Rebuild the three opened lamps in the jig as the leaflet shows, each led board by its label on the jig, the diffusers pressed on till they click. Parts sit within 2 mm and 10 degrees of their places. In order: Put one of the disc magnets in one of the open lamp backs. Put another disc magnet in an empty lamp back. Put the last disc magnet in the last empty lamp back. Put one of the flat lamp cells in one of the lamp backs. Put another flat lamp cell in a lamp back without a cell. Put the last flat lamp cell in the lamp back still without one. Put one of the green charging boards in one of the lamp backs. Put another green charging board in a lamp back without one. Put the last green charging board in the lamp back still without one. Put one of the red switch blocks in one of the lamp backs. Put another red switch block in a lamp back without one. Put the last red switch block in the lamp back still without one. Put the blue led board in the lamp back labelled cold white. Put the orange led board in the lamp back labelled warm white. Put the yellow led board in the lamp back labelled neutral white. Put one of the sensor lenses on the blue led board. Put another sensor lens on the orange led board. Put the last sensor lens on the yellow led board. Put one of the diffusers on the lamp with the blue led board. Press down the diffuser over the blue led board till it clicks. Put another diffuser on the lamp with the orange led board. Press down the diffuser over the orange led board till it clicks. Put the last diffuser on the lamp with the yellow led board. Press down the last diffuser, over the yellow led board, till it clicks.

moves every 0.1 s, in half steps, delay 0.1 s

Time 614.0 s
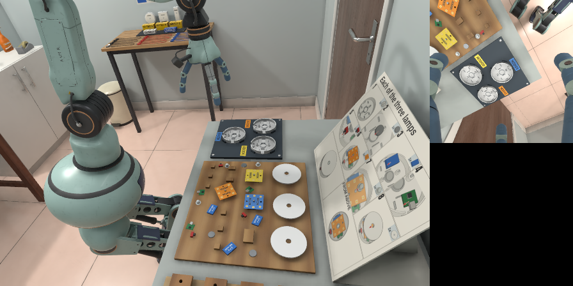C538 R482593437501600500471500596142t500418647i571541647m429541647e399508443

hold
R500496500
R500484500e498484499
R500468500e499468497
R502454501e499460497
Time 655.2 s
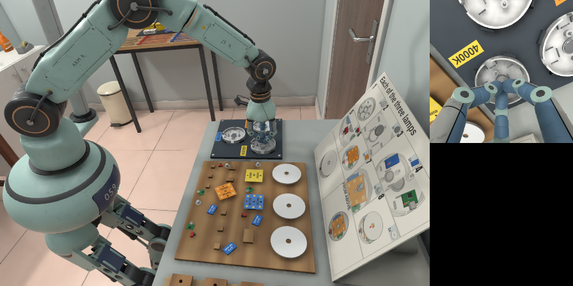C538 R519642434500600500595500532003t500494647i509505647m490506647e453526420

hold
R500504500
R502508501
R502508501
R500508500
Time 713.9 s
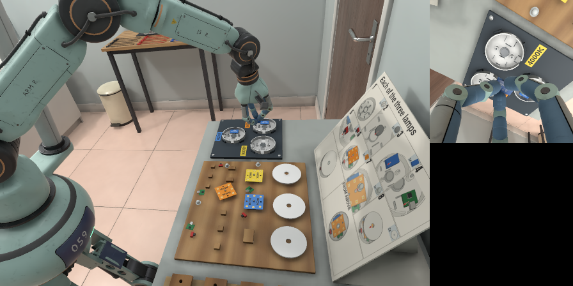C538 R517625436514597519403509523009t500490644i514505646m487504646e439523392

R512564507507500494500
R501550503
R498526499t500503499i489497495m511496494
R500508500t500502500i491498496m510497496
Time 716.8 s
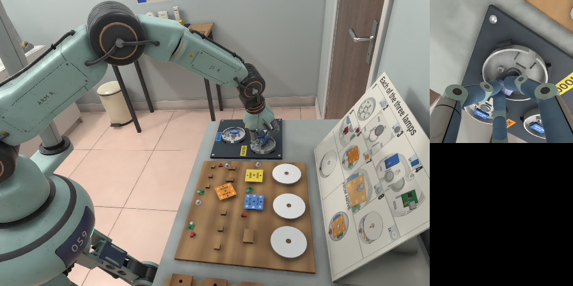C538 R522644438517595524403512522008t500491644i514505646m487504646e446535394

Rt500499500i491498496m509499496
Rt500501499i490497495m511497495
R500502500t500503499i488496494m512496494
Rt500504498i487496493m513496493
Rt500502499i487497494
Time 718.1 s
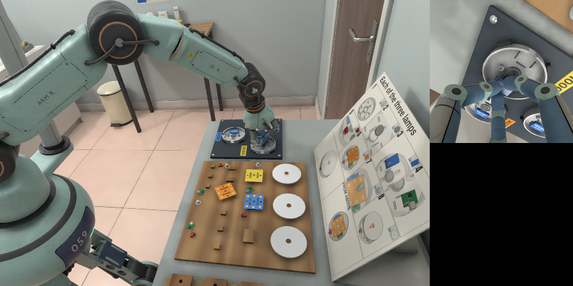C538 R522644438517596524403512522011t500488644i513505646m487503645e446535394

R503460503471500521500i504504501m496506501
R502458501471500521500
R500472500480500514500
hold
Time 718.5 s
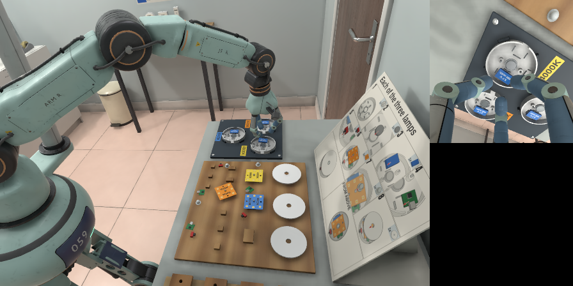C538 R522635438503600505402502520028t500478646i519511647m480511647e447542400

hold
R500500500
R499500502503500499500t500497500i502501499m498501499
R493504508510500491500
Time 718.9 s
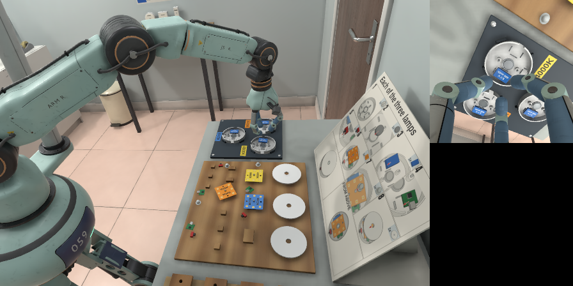C538 R522634438501600502402501520029t500478646i519511647m480511647e447544401

R487508512516500485500i502501500m498501500
R484506515520500482500
R484510515522500481500
R487514512522500481500
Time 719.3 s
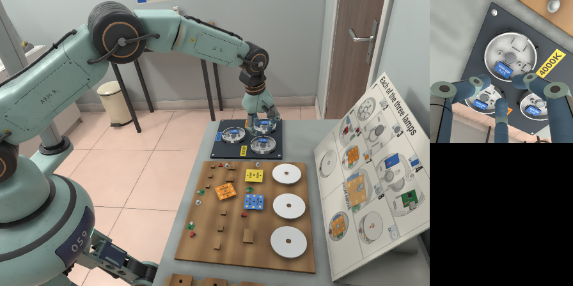C538 R520636440511599512402508521033t500475646i521512647m478512647e444535398

R492516505520500482500
R496512500513500488500
hold
hold
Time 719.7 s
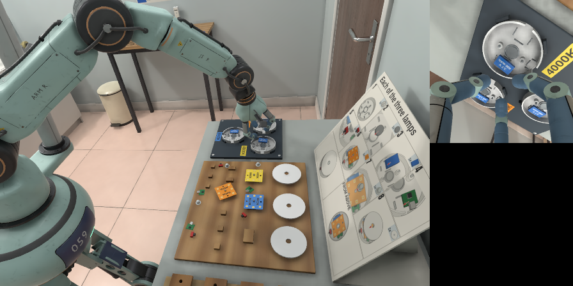C538 R518638442523594525404517522034t500475646i522513647m478513647e442528395

hold
R500502500
R500506500499502502500
R499510502
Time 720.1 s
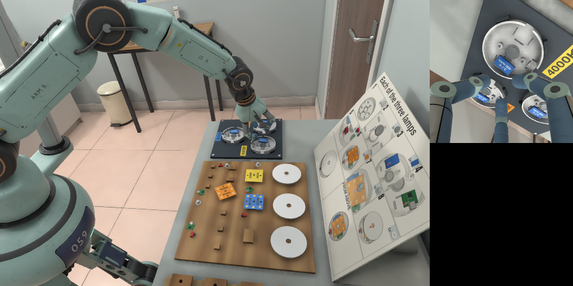C538 R518639442523594526404517523034t500475646i522513647m478513647e442528395

R499512502
R500512500
R500510500
R500508500
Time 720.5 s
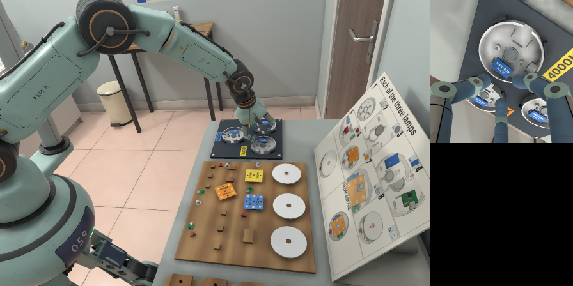C538 R518641442523594525404517523034t500475646i522513647m478513647e442530396

R500508500
R500508500
hold
hold
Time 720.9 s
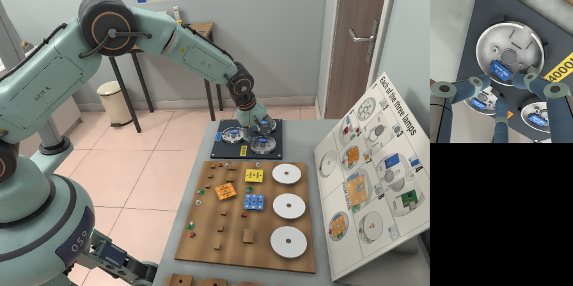C538 R518643442523594525404517523034t500475646i522512647m478513647e443531396

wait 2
R503500499
R505500498
hold
R504500500
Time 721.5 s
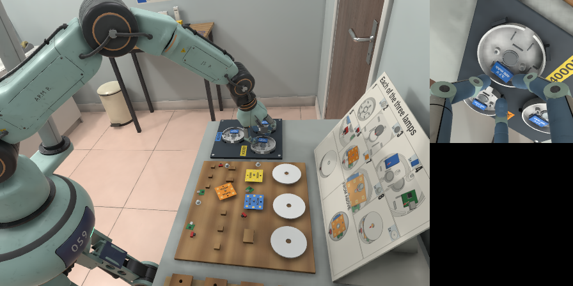C538 R518643442523594525404517523034t500475646i522512647m478513647e443531396

R504500500
R504500500
R504500500
R503500499
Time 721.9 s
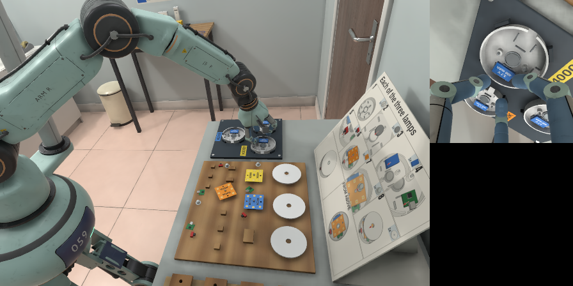C538 R519643442523594525404517523034t500475646i522512647m478513647e444532396

hold
hold
R500490500490500509500t500497500i503502500m498501500
R502480501480500518500
R506478496478500519500m498501500
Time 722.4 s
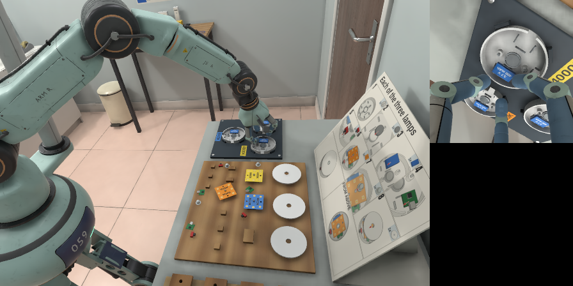C538 R519642442520595523404515523035t500475646i522513647m478513647e444532396

R510480491478500519500
R511482489477500521500
R509484488478500519500
R505490493485500511500
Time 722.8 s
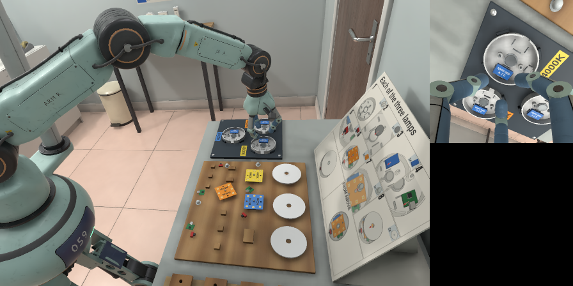C538 R521638440505600506402504521040t500472646i524514647m476514647e447541401

hold
hold
hold
R497480497500508500500t500505500i495497500m505497500
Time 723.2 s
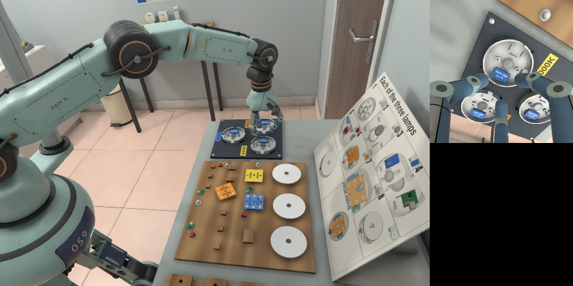C538 R521636439500600500402500521040t500472646i524514647m476514647e448547402

R492460493500520500500
R483466483500542500500t500505500i495497500m505497500
R477482476500564500500t500503499i496497498m504498498
R476492474500574500500t500512495i484491492m516491492
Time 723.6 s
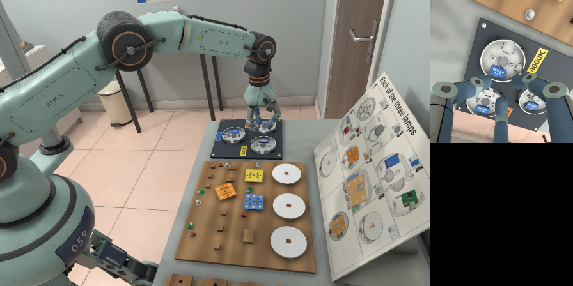C538 R519631437500600500407500538030t500477646i520512647m480511647e446540401

R472496472500578500500t500504499i494497498m506497498
R472498472500576500500t500509496i487493494m513493494
R472498472500576500500t500495503i507504504m492504504
R472500472500576500500
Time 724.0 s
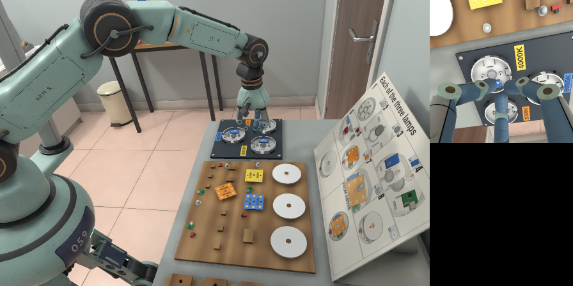C538 R513630431500600500443500582009t500485644i510506643m491506643e443531396

R472502472499576502500
R473502475499576502500
R473500475500576500500i502501501
R472500472500576500500
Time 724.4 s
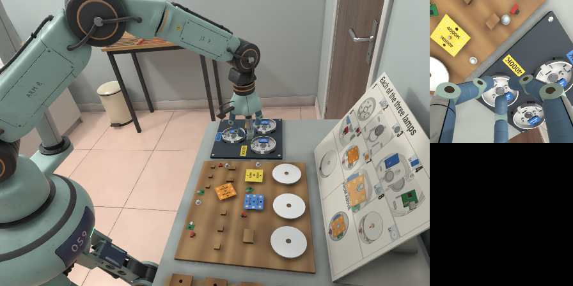C538 R507630425500600500498500600023t500480646i517510646m483509646e440524393

R472502472500576500500
R472502472499576502500
R472502472499576502500
R472500472498578499500
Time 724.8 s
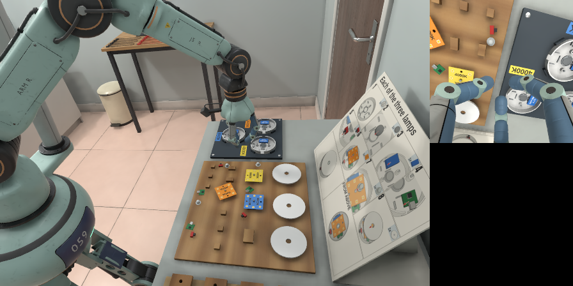C538 R501630419500600500553500585024t500480647i517510647m483510646e436518389

R472500472498578499500
R472502472500576500500
R474502473500576500500
R474502473499576502500
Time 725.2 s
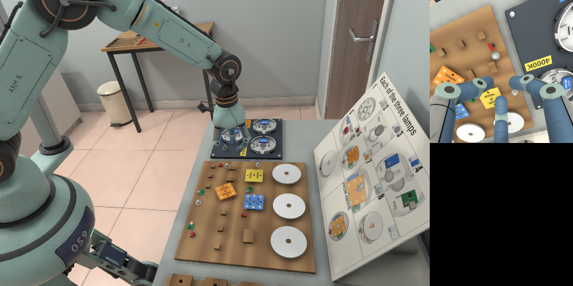C538 R495630413501600500591499541024t500480647i517510647m482510646e433513386

R471500474500576500500
R471502474500576500500
R472502472500576500500
R472502472500576500500
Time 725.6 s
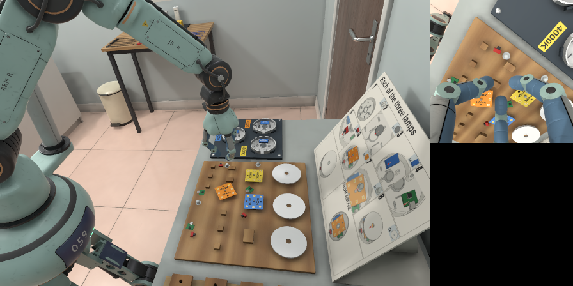C538 R489631407500600500599500484024t500480647i517510647m482510646e430509383

R474500473500576500500
R472500472499578502500
R472502472500578500500
R472502472500576500500
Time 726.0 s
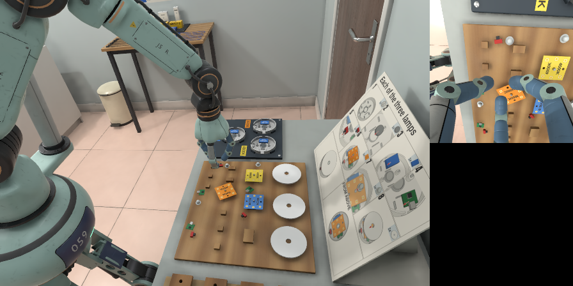C538 R483631401500600500574500433024t500480647i517510647m482510646e427506380

R474504473500574500500
R472506472497576501500
R471508474497574501500
R470518472500562500500
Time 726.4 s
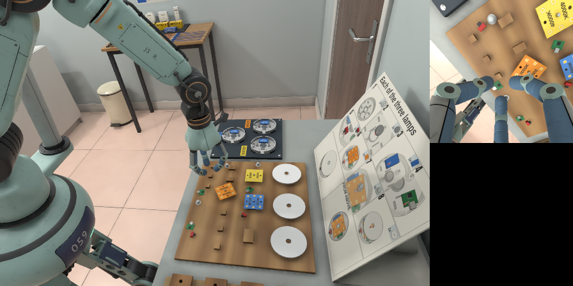C538 R476632395500600500525500403024t500480647i517510647m482510646e424503377

R470530472500544500500
R481542482500524500500
R494544493
R498528499
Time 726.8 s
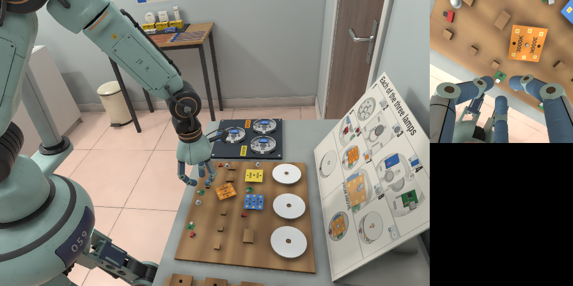C538 R471638389500600500490500401024t500480647i517510647m482510646e425504375

hold
R500500500
hold
hold
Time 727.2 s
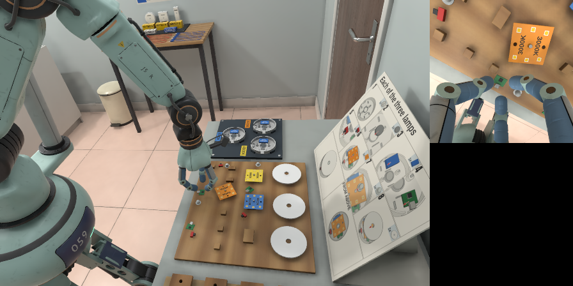C538 R471642389500600500490500401024t500480647i517510647m482510646e427506376

R496502499500502500500
R493502497
R494506498500502500500
R498510499
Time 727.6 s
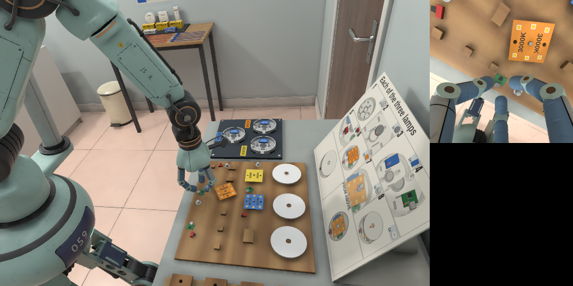C538 R470642389500600500489500401024t500480647i517510647m482510646e427505375

R500512500
R502510501
R500510500
R500510500
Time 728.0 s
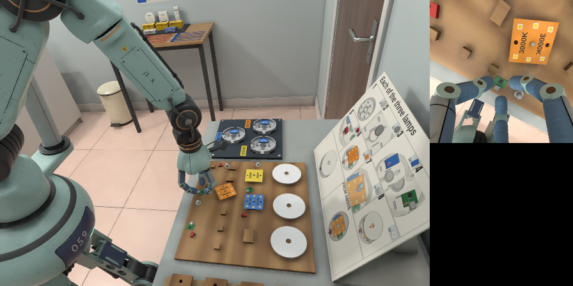C538 R470645389500600500488500401024t500480647i517510647m482510646e429507376

R500510500
R500508500
R500506500
R500506500
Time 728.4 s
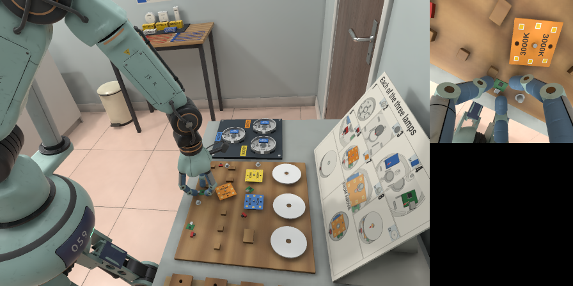C538 R470647389500600500488500401024t500480647i517510647m482510646e430508376

R500506500
R500504500
R500504500
hold
R500500500
Rt500499500
Ri501500500
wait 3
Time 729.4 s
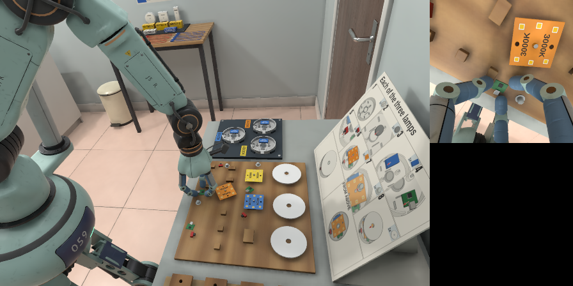C538 R470647389500600500488500401025t500479646i518510646m482510646e431509376

Rt500504500i497498500m504498500
Ri496498500
Rt500505500m504498500
R499502502t500505500i496497500m504498500
Rt500505500i496498500m504498500
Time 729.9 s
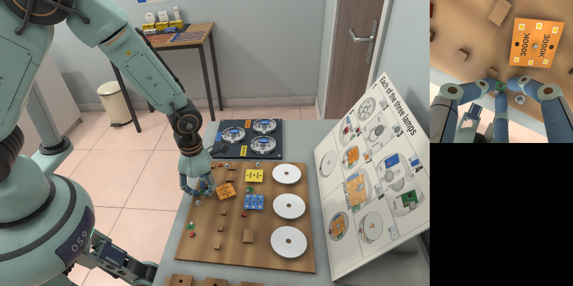C538 R470647389500600500488500401017t500484646i514508646m486508646e431509376

Rt500505500i496497500m504498500
Rt500505500i495497500m504498500
Rt500505500m504498500
R498502499t500500499i494497499m500499500
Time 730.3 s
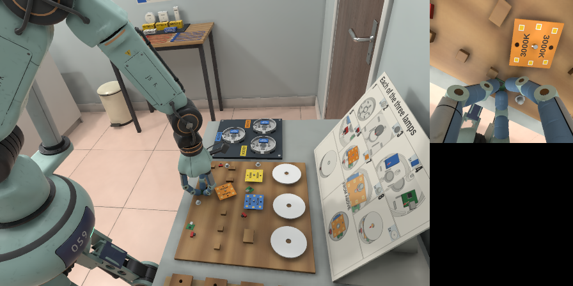C538 R470647389500600500488500401009t500489647i512507648m490506647e431508376

Rt500499499i494496499
Rt500502499i498498499m502498499
Rt500507498i494496496m507496497
R497502501t500510496i490494493m511494494
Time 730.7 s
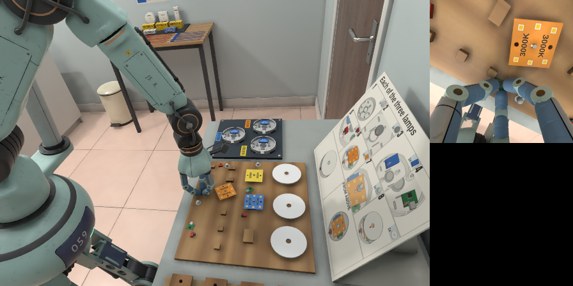C538 R470647389500600500488500401008t500488647i510506648m490506647e430508376

Rt500510495i489494493m512493493
R500500500t500510495
hold
Rt500509496i490494494m510494494
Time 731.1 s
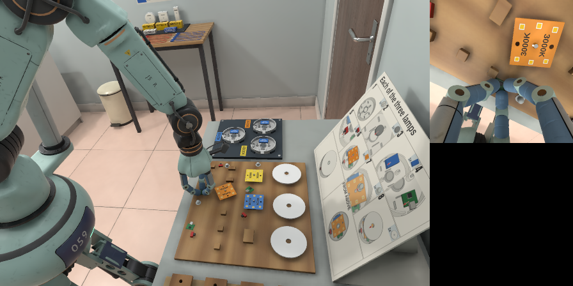C538 R470647389500600500488500401007t500489647i510506647m490506647e430508376

Rt500508496i491495495m508494495
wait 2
R500498500
R500494500
R500492500
R500492500
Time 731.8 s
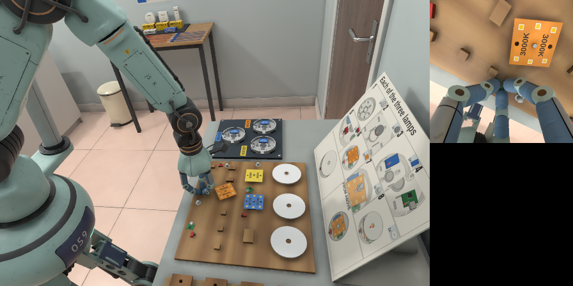C538 R470646389500600500488500401007t500489647i510506647m490506647e430508376

R500488500
R500478500
R501462503500494500500
R505450510500484500500
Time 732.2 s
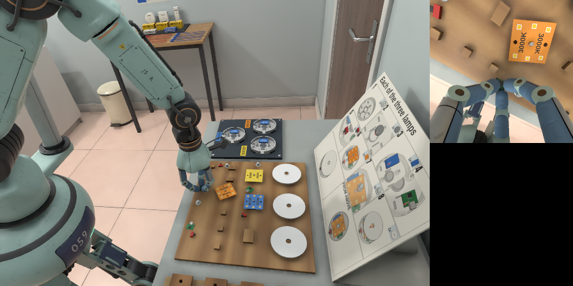C538 R470642389500600500489500401007t500489647i510506647m490506647e428506376

R519454539500462500500
R532466568499442502500
R540482586499432502500
R543492589500432500500t500509496i490494494m510493494
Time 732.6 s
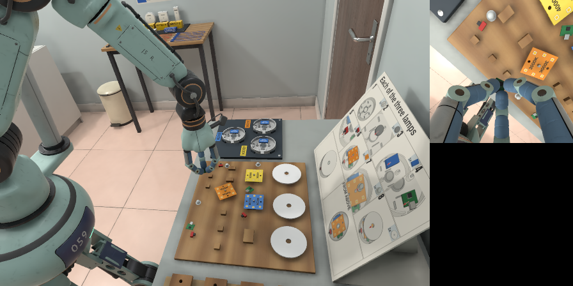C538 R475633399500600500521500402007t500489647i510506647m490506647e424503378

R544496592500430500500i489494494m511493494
R544498592502430501500t500510495i489493493m511493493
R544498592502430501500
R543498589502432501500
